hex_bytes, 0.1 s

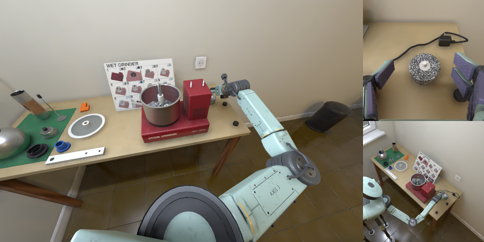R 217 448 686, -19 58 79, 97 1 23, 96. Base. Head 8 47. Camera 1345, 0 73 68, 100 0 0

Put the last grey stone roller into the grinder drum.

7F280680D80080080032B800800800800800
